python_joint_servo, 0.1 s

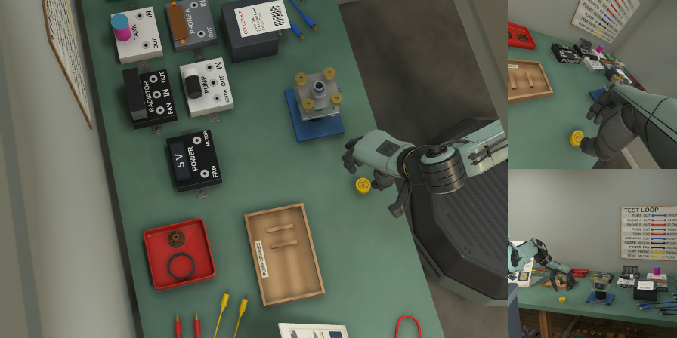R joints 4 5 85 -36 -81 77, 536 -151 74, 0 -1 -100, 20 -98 1, 38, tips 19 28 148, 31 85 150, 8 85 149, -13 48 80. Torso joints 825. Base. Camera 1046 186 1591, -20 -29 -94, -84 54 1
arm.servo_j([0.078, 0.087, 1.492, -0.634, -1.413, 1.343])
arm.gripper.move(0.038)
arm.move_thumb(0.019, 0.028, 0.148)
arm.move_index(0.031, 0.085, 0.150)
arm.move_middle(0.008, 0.085, 0.149)
arm.move_ring(-0.013, 0.048, 0.080)
torso.move(0.825)
base.move(0.000, 0.000, 0.000)

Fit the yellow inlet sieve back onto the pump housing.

arm.servo_j([0.074, 0.088, 1.454, -0.633, -1.382, 1.371])
arm.move_thumb(0.020, 0.027, 0.148)
arm.move_index(0.031, 0.084, 0.150)
arm.move_ring(-0.013, 0.048, 0.079)
